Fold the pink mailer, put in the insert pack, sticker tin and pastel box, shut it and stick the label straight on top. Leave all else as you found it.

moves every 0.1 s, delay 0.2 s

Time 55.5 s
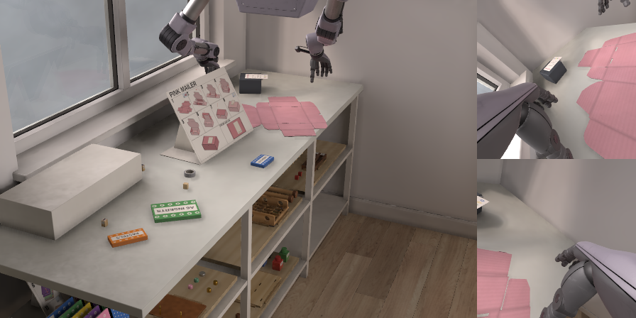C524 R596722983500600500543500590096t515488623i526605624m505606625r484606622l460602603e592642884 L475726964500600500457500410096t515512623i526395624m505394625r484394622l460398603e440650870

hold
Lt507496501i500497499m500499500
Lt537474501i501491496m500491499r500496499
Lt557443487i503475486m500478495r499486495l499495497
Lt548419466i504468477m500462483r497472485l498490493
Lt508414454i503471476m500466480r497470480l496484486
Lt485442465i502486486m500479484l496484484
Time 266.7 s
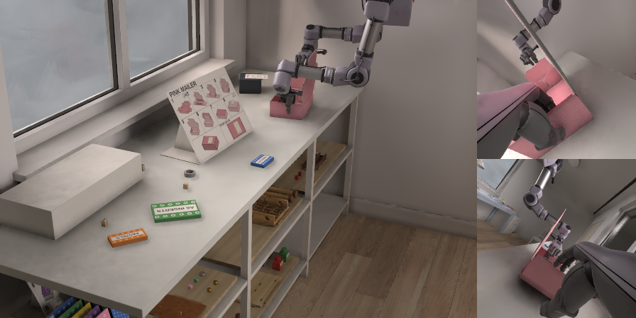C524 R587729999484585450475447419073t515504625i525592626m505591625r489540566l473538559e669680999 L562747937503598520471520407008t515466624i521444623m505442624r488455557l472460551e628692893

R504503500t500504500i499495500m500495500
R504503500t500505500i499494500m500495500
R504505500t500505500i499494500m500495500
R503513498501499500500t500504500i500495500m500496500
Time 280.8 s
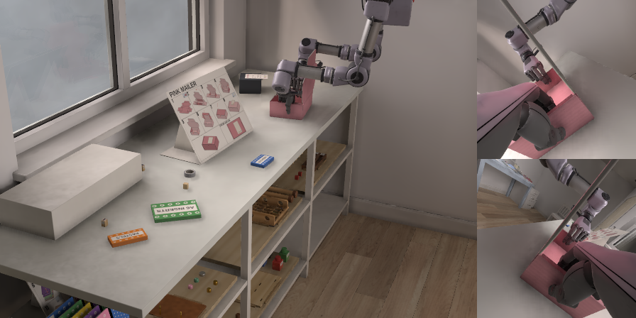C524 R579747990491598483473481406006t514535624i521557623m505556624r488545558l472540551e661693994 L562747937503598520470520407008t515466623i521444623m505442624r488455557l472460551e628692893

Lr500501500
Rt500499500i500501501m500501500r500499500
Ri500501500
Rt500499499i500499500 Lt501495499i500502499
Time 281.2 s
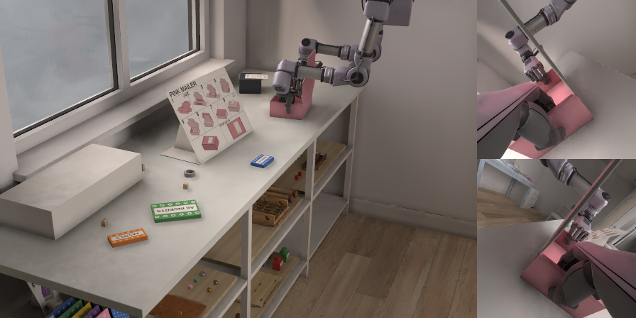C524 R579747990491598483473481406009t514533624i521558623m505557623r488545558l472540551e661693994 L562748937503598520470520407008t515466623i521444623m505442624r488456557l472460551e628692894

hold
Ri500498500
Rt500497500i500502500m500504500r500499501l500500501 L505511496t501497499i500500499m500499500r500500501
R505508502t501496501i500505501m500505501r500496504l500499504 L505508496t500499499i500498499m500497500
R505504502498501496500i501506501m500505501r500497505l501498505 L505504496499500496500t500498499i500500499m500499500
R505500501t501496501i501508502m500506502r501495508l500498505 L505500497500500496500t500503500i500495501m500494501r500501502l500501502
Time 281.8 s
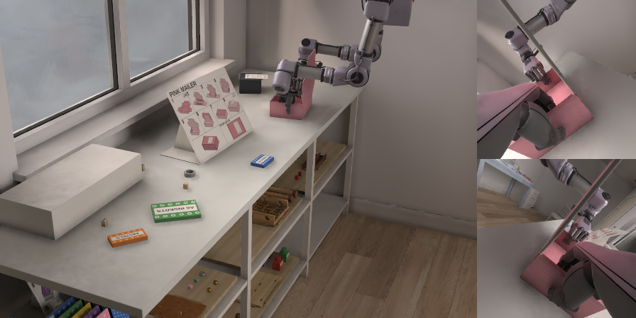C524 R579747990491598483473481406015t514530623i522559624m505561624r488544558l472540553e661693994 L562747937503598519470519406010t515466623i521443623m505441624r488455557l472460551e628692894

R504497500497501497500t501498500i500505501m500504501r500497507l500499504 L504496498501500497500m500496501r500501503l500501504
R503497499t500496501i501506501m500506501r500499506l500500503 L502495498t501507501i501491502m500493501r500503505l501502505
R501497501t500499500i500501500m500501500r500499506l500500502 L499495499t500504501i500495502m500497500r500502504l500502505
R499496502499500500500t500496500i500504500m500504500r500500503 L499496499t500506501i501494501m500495500r500502504l500501504
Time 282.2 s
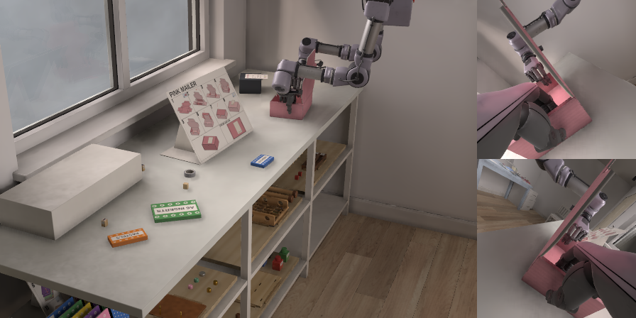C524 R580746990494598480471479407026t515526624i522567625m505567625r489540567l473538558e661693996 L563746936506598520471521407019t515470624i522437624m505435625r488457561l473461555e628692893

R500496502t500499500i500501500m500501500r500500498 L499497499501500500500t500502500i500498500m500499500r500502503
R500497501t500496500i500504500m500504500 L500497499t500505500i500495500m500496500l500500502
R501497501t500499500i500502500m500501500r500501497 L500497498t500501500i500499500m500499500
R500497501499500500500t500496500i500505500m500504500 L500497498501500499500t500504500i500496500m500496500
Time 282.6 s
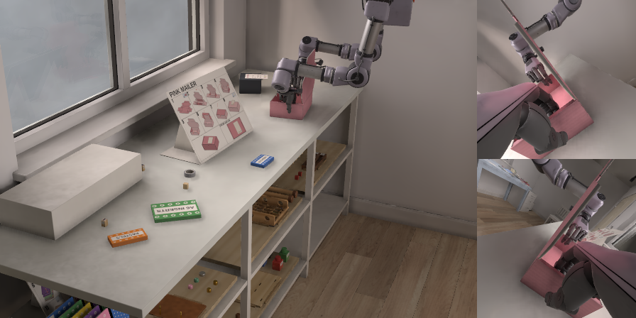C524 R580744990494598479471478407032t515523624i523570625m505570625r489539567l473538559e661693997 L563744935506598521471522407029t515475624i522431625m505431625r489460566l473462559e627692892

R501497502t500493500i501507500m500507500 L499497499t500507500i501494500m500494500
Rt500491500i501508500m500508500 Lt500510500i501490500m500491500
Rm500506500 Lm500492500
hold
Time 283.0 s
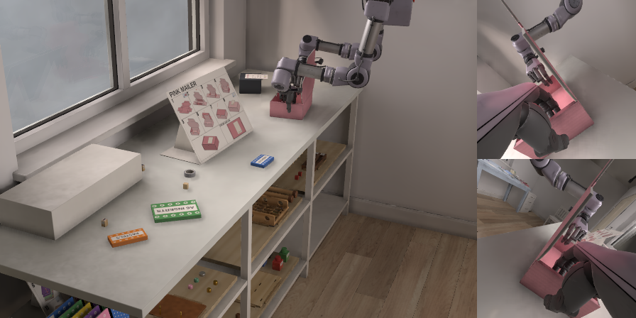C524 R580743991494597479471478407049t515515624i523579625m505579625r489540566l473538559e662693998 L563743935507597522471523407047t515484624i523422625m505423625r489460566l473462560e627692891

Lt500502500
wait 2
R499500500
R498500500
hold
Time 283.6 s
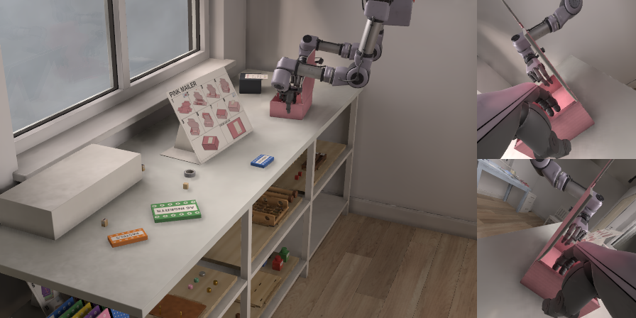C524 R580743991494597478471478407052t515513624i524580625m505580625r489540566l473538559e662693998 L563743935507597522471523407052t515487624i523420625m505419625r489460566l473462560e627692891

hold
hold
R500498500 L501498500
R500492500e501491501 L500492500e501492500
R500484501e501483501 L500483500e500483500
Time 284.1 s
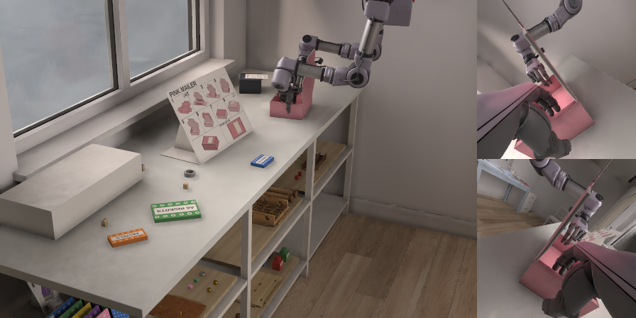C524 R580743991494597478471478407052t515513624i524580625m505580625r489540566l473538559e661693998 L563743935507597522471523407052t515487624i523420625m505419625r489460566l473462560e627692891

R500476501e501477501 L499476500e500477500
R500473500e501477501 L500473500e501477500
R501475499e501478500 L501475500e501478500
R500477500e501478500 L501477500e501478500
